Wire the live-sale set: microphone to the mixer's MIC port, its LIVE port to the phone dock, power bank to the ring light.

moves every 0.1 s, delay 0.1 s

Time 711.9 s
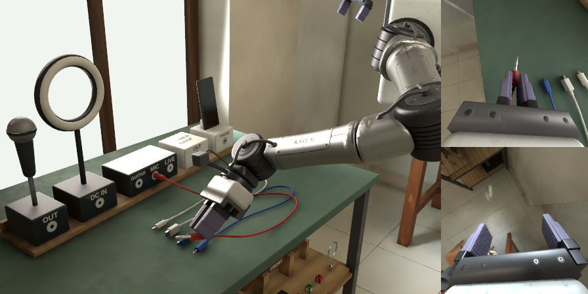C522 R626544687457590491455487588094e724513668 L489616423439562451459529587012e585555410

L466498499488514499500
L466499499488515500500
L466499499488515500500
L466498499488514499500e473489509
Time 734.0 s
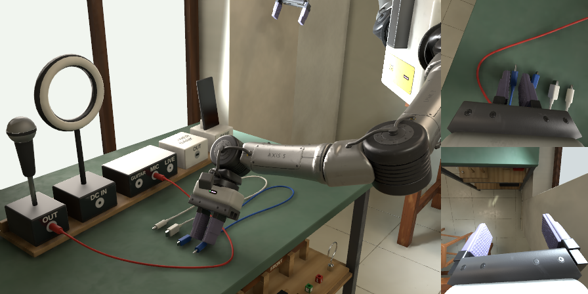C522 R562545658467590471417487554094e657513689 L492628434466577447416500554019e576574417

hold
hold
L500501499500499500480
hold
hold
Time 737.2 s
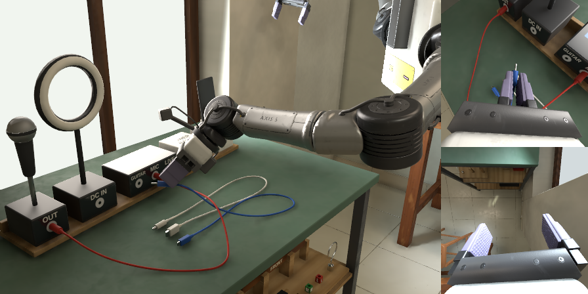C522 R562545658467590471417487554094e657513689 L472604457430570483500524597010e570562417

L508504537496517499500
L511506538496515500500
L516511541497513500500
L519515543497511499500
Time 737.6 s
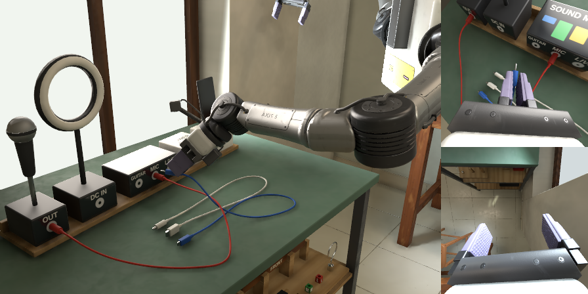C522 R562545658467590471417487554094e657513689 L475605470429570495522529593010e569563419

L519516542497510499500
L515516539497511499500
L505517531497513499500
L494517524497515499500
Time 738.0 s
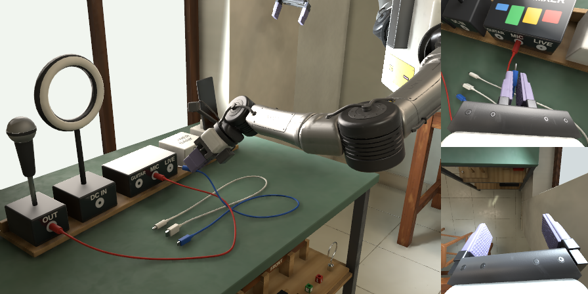C522 R562545658467590471417487554094e657513689 L483612490429570505539534586010e565567424

L488514517497513500500
L486509513498510500500
L490506509499506500500
L493503505499503500500
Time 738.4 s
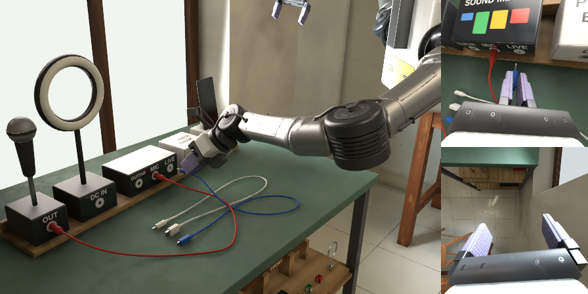C522 R562545658467590471417487554094e657513689 L479618499432571515555537575010e561568429

hold
hold
hold
L498499501
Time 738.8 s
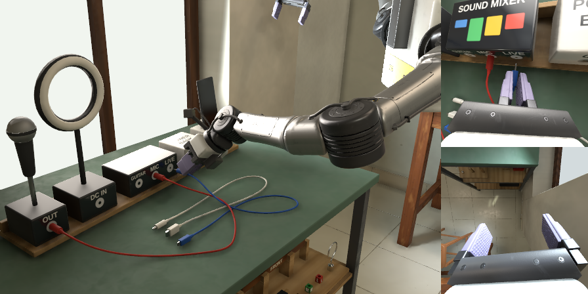C522 R562545658467590471417487554094e657513689 L478619500432572516557537573010e560568431

L496499502
L495499503
L495500504
L496500504
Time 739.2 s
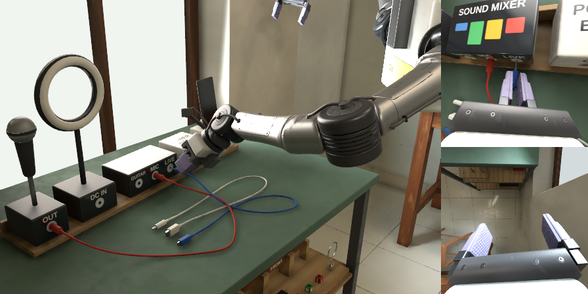C522 R562545658467590471417487554094e657513689 L476619501432572516557537573010e559568432

L496500503
L494499504500501500500
L492498507500501501500
L491497510501501502500
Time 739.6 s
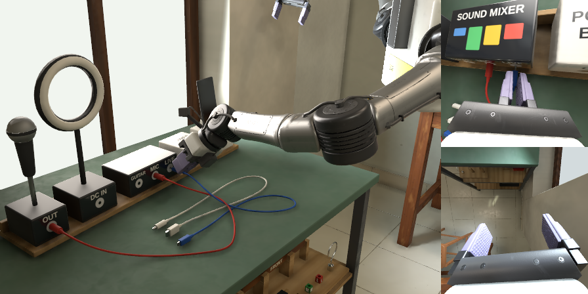C522 R562545658467590471417487554094e657513689 L474619503432572517558537573010e558568434

L490496512502502502500
L492495510502502502500
hold
L494497507501501502500
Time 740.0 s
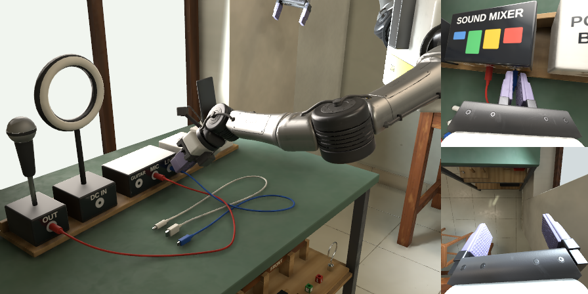C522 R563545657467590471417487554094e656513689 L473619504432572517558537573010e556568436

L495499504501500501500
L497500502501500500500
L499501500500500500500
hold
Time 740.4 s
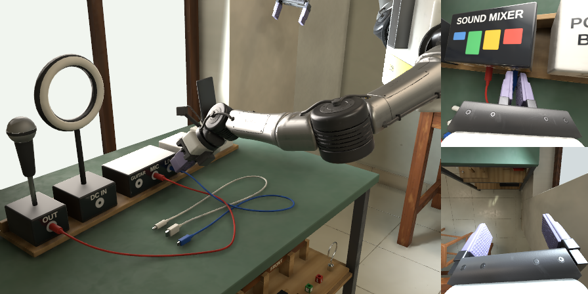C522 R562545658467590471417487554094e657513689 L473619504432572517558537573010e556568436

hold
hold
L498500502503502503500
L497500504505504506500
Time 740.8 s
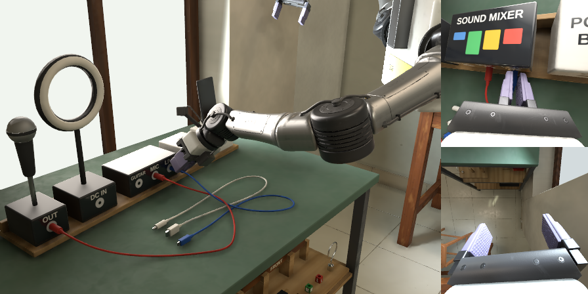C522 R562545658467590471417487554094e657513689 L473619504432572517557538573010e557568436

L496500506506505508500
L496499507505505508500
L496499508498504510500
L496500508490502511500
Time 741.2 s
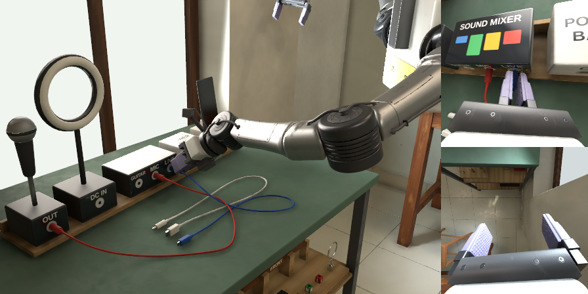C522 R562545657467590471417487554094e657513689 L473619504426563525557540572010e559571433

L496500508487501512500
L496500508487501512500
L496500508487502512500
L495500508488502510500
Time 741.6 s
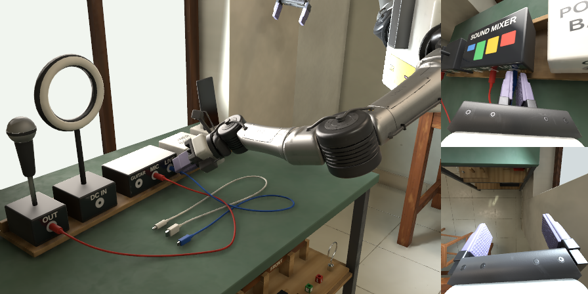C522 R562545658467590471417487554094e657513689 L473619504417554514550560563010e559575435

L495499507498502503500
L495499506509502494500
L495499506515502490500
L495499506516501490500
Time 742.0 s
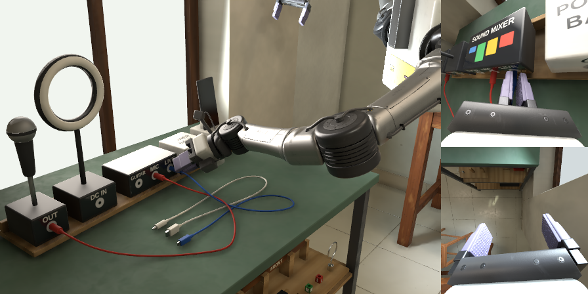C522 R562545657467590471417487554094e657513689 L473619504417554514550561561010e559575436

L495499506516501490500
L495499506516501489500
L495499505516501490500
L495499505516501490500
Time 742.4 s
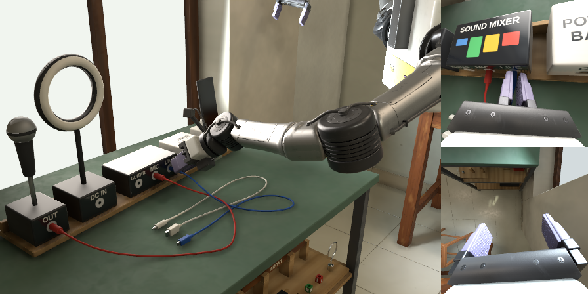C522 R562545657467590471417487554094e657513689 L473619504427563527559537572010e559572433

L495499505516501490500
L496499506516500490500
L496500506516500490500
L496500506514501491500
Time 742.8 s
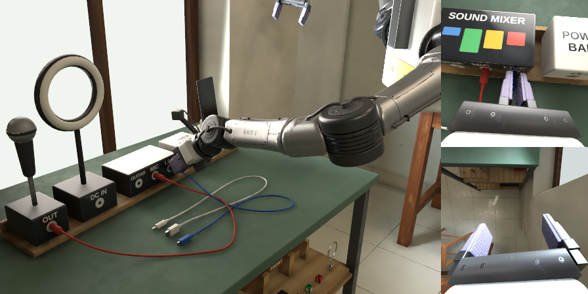C522 R562545658467590471417487554094e657513689 L472619504438566542563510577010e559568432

L496500506503500499500
L497500507492500507500
L497500507487500511500
L497500507487501512500
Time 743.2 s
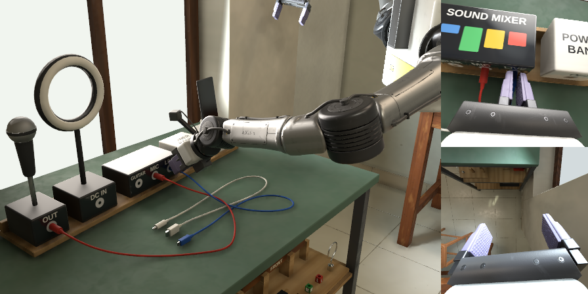C522 R562545658467590471417487554094e657513689 L472619504437567540562512578010e559567432

L497500507487501512500
L497500507487501511500
L497500507492502508500
hold
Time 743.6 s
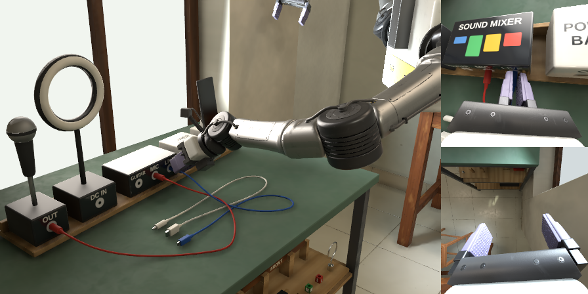C522 R562545658467590471417487554094e657513689 L472619504427563527558536573010e559570433

hold
L497499504501501500500
L498498502
L500499501500501500500
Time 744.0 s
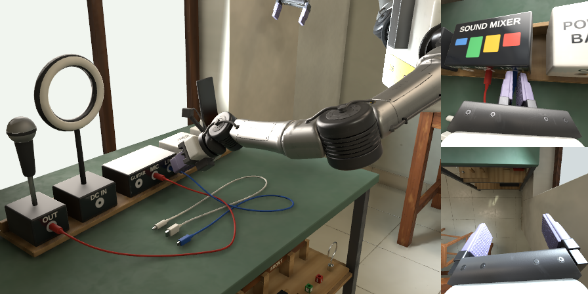C522 R562545658467590471417487554094e657513689 L472619504427563527558537572010e559570433

L501499499
L501500499500500500500
hold
hold
L501500499500500500511
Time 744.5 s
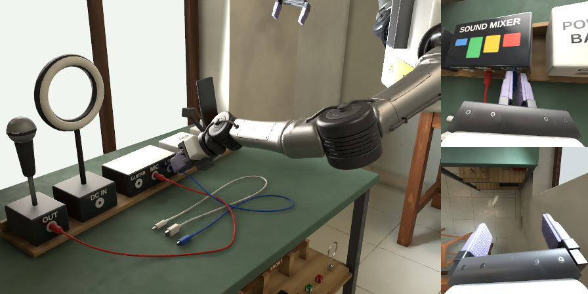C522 R562544658467590471417487554094e657513689 L472619504427563527559537572010e559570432

hold
L501500499
hold
hold
hold
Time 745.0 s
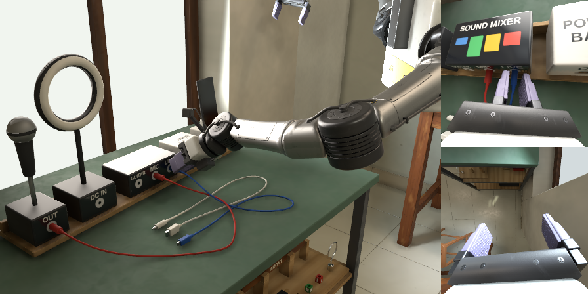C522 R562545658467590471417487554094e657513689 L473619504427563527559537572021e560570432

L501498500
L505495500
L509488499
L514481497
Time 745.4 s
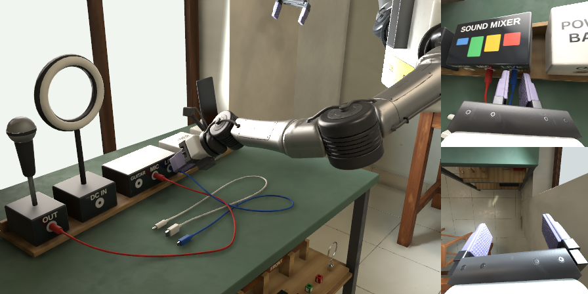C522 R562545658467590471417487554094e657513689 L474618504427563527559537572021e560569431

L517473495
L518466495
L516467492502497500500
L512475487504493501500
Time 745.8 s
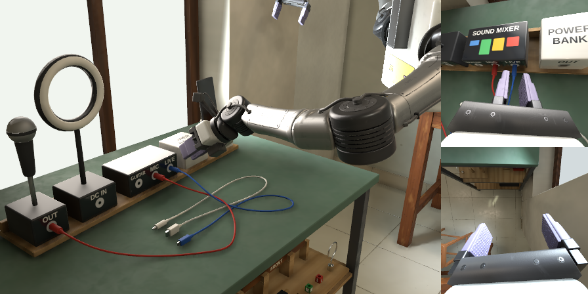C522 R562545658467590471417487554094e657513689 L481606502427562527558537572021e563564425

L508487483505490501500
L505497480507486502500
L503504477508484503500
L502505477509484503500
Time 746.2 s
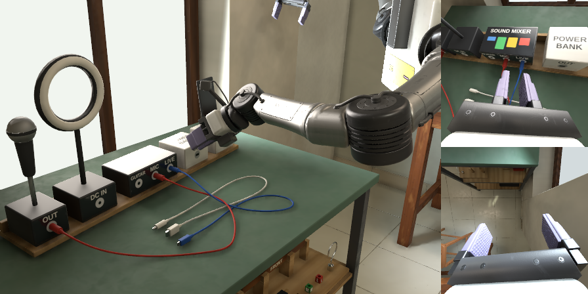C522 R562545658467590471417487554094e657513689 L485599495422559520546532583021e568563420

L501505477509484502500
L501505477508484502500
L501505476508484502500
L502506477508484502500
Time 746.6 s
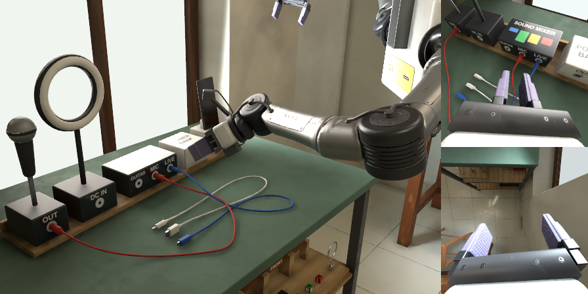C522 R562545658467590471417487554094e657513689 L485602485416554508523522595021e573567416

L502505476508484503500
L503505476509483503500
L503505476509483503500
L503506477508484502500
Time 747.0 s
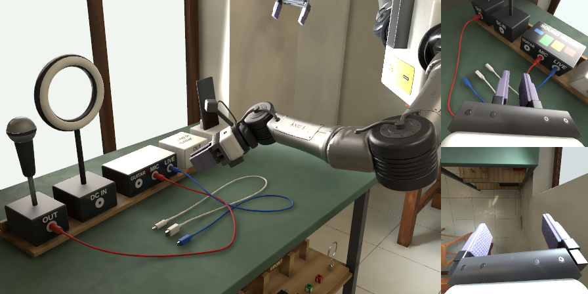C522 R562545658467590471417487554094e657513689 L486604474414551494499509600021e577571414

L502506477508485502500
L502505477508484502500
L503506476508484502500
L503505476508484503500
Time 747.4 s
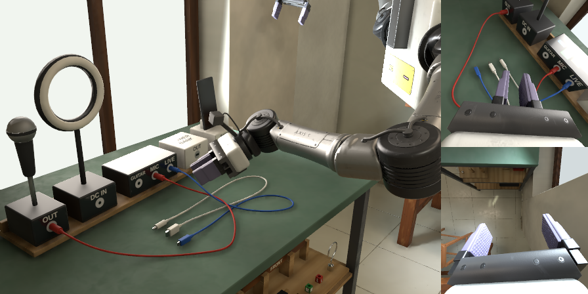C522 R562545658467590471417487554094e657513689 L487606464416550480475496597021e580574413

L503506476509483502500
L503506476509483502500
L504507476508484502500
L504507477508484503500
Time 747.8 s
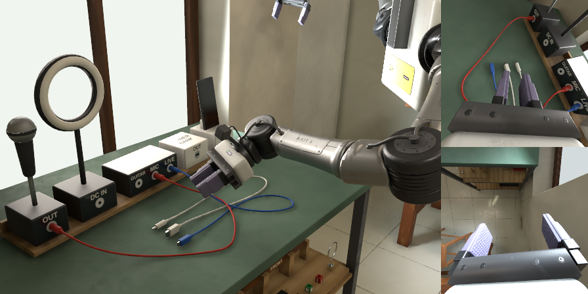C522 R562545658467590471417487554094e657513689 L489609454421551466452483586021e583575412

L504510477508485502500
L503513477508485502500
L503513479506487502500
L503511486504491501500
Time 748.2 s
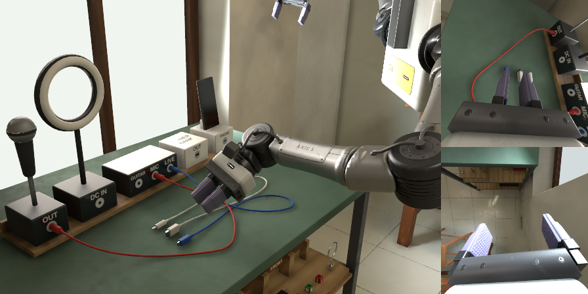C522 R562545658467590471417487554094e657513689 L490612445427553456436472572021e585577411

L502507492503495500500
hold
hold
hold
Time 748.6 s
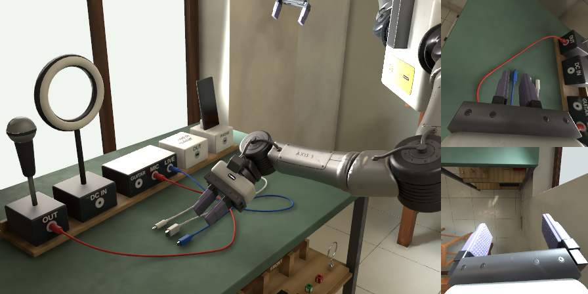C522 R562545658467590471417487554094e657513689 L491616439432555451429467562021e586579411

L497503500499500500491
L493508500
L489513501500501501500
L488516501
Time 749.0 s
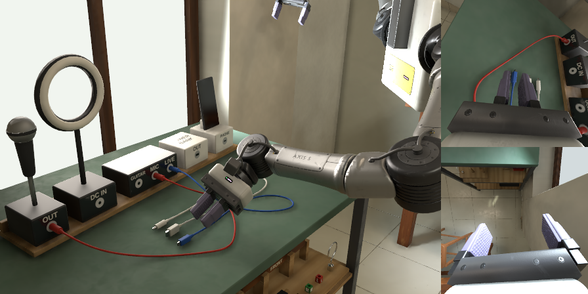C522 R562545658467590471417487554094e657513689 L489619439432554451429468562014e585580413

L491515501
L494512502
L496510502
L498508502
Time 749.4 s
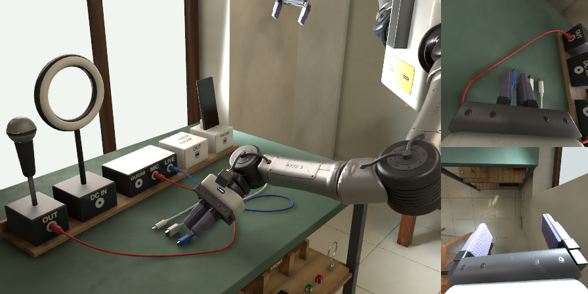C522 R562545658467590471417487554094e657513689 L485625440431554451429467563012e583583416

L499505501
hold
hold
L500500500500500500487
hold
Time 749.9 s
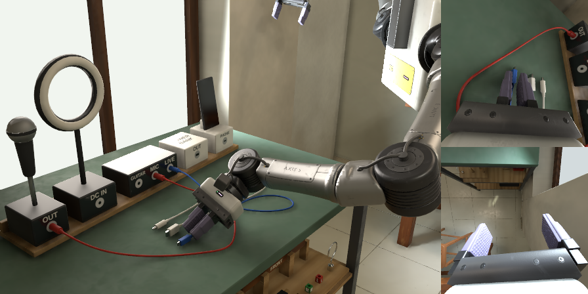C522 R562545658467590471417487554094e657513689 L485627440431554451429467563012e582584417

hold
hold
hold
hold
hold
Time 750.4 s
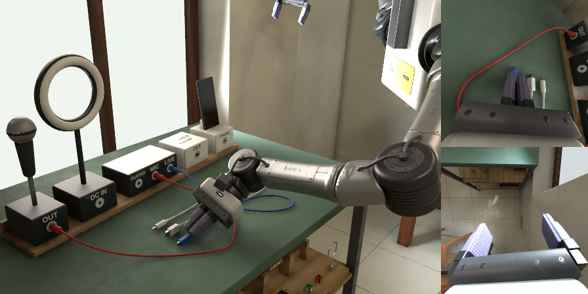C522 R562545658467590471417487554094e657513689 L485627440431554451429467563005e582584417

hold
R497506498499500500460 L500496499e499494498
R494515495498500500460 L499492498
R488526489497500499460 L494485492
R484536485497499499460 L489480486499501500500
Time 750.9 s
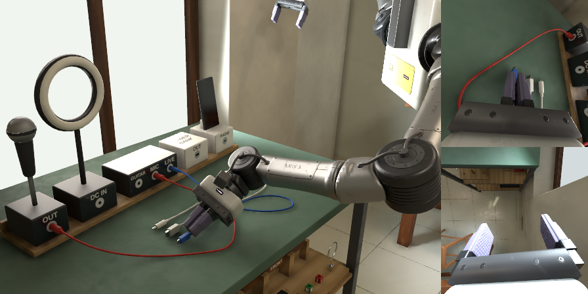C522 R560549657467589469417488555084e655514690 L485624440431554451429467563005e582582416

R480543484496499499460 L483476481497502499500
R479546483495499499460 L480474481495504499500
R479546482495499499460 L480472486491507499500
R480545483495500499460 L482470491487509499500
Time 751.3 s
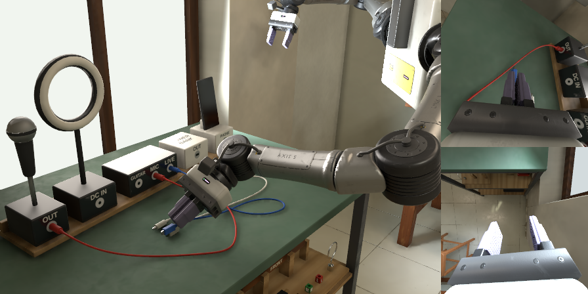C522 R552568649469588463416493554048e644525694 L477614432430552451432472568005e580577415

R480545483495500499460 L486472498486510499500
R480545483495499499465 L491475505486510499500
R480545483496499499500 L496480513486510499500
R480543483496500499500 L500484518485510499500
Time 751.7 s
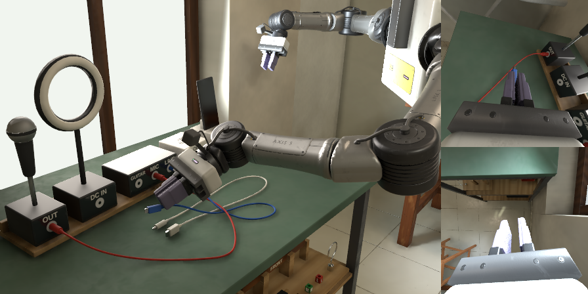C522 R544585643471585457416498554017e632551696 L472603432424544452441487580005e578572414

R476535480495500499500 L501485520485510498500
R472526476493499498500 L502486520486510498500
R466512471492498498500 L501485519486510499500
R463501468491499498500 L501485519486510499500
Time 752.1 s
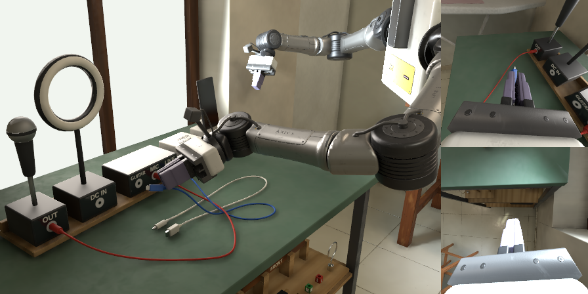C522 R532601632474581448415506552000e620574689 L473596441417535456456509589005e577570414

R461495467491499498500 L501486520486510498500
R461493467491499498500 L501487521486510498500
R460492466491499498500 L501486520486510499500
R460493466490499498500 L502485520486511499500
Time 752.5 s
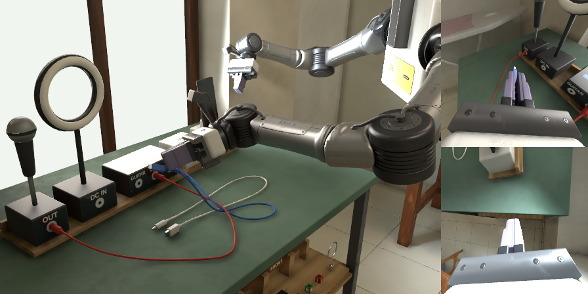C522 R515599618478574437414516549000e601586677 L473590450412528462470530591005e576568414

R461496465491499498500 L502485520485511498500
R461499465492499498500 L503487521485510498500
R464507465494499499500 L504488524486510498500
R467515467 L508491528487510498500
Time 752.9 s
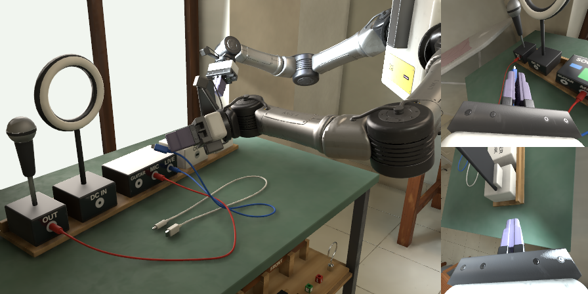C522 R497598602482566427414525544000e582590662 L474583459407522470485550585005e574565414

R473522469499500500500 L514495535487509499500
R479526472 L520501541488509499500e491498507
R486528477 L522503544488508499500
R491529480 L523503544489508499500
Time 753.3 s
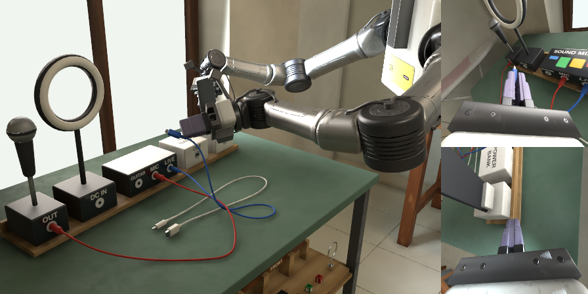C522 R486608589483565426414526543000e572593647 L481582475404519480497566575005e572563416

R494528481 L522503543489508498500
R496526482 L521504540490507498500
R499521486e500505492 L516502530492505499500
R501515489 L510502520495504500500
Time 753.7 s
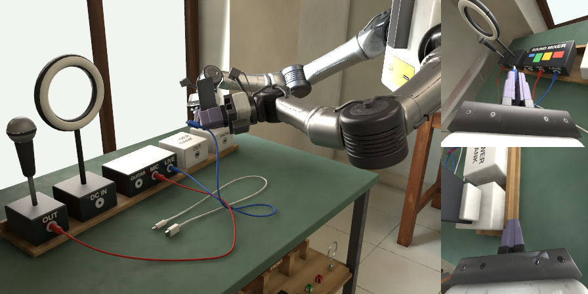C522 R484619581482565426414526543000e570597639 L490583492403519487507577564005e566565422

R502508493 L504501510498502500500
R502504496
R501502498
hold
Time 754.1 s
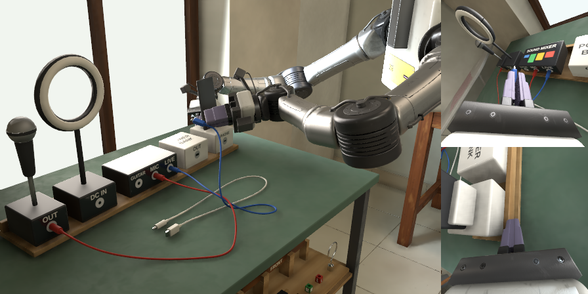C522 R485622578482565426414526544000e570598638 L492584496402518489508579561005e564566425

hold
hold
L504503505499501500500
L509507512498502500500
L515514523496503499500
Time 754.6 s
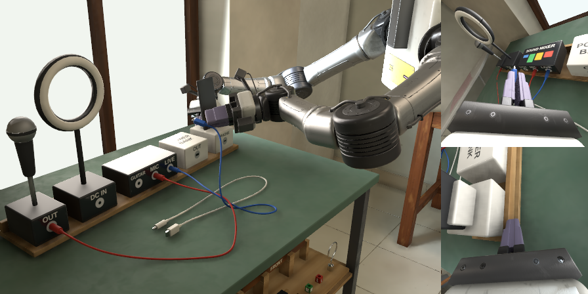C522 R484623578482565426414526544000e570598638 L493584497402518489508579560005e564566425

L521520532494504499500
L525523538492505499500
L526525540492505499500
L526525539493505499500
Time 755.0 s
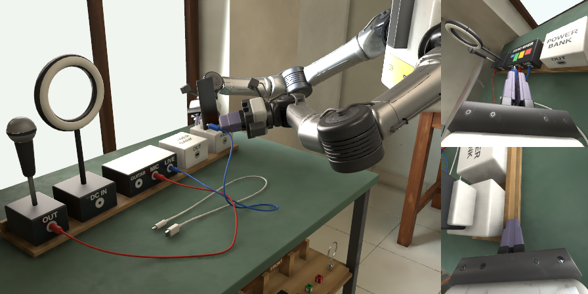C522 R484623578482565426414526544000e570598638 L503593512402519494513585551005e560571433

L526525539493506499500
L526524539492506499500
L525524539492505499500
L524524538493505499500
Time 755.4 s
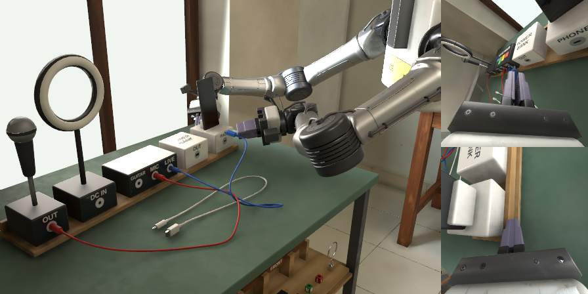C522 R484623578482565426414526544000e570598638 L513603527402520500518589541005e555580446

L521525536493505499500
L511524532493505499500
L500523528494505499500
L490518521495504499500
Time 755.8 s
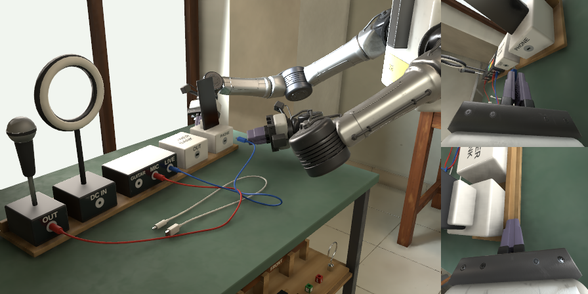C522 R484623578482565426414526544000e570598638 L521615544402521505522593529005e553587461

L486513515
L488507509498501500500
L494503505
hold
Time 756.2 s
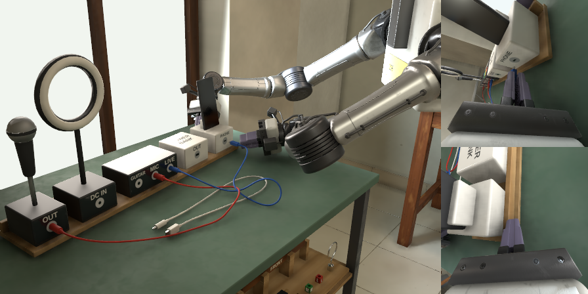C522 R484623578482565426414526544000e570598638 L516620550403522507523594524005e552589468

L499500500
hold
hold
hold
L498499502501500498500
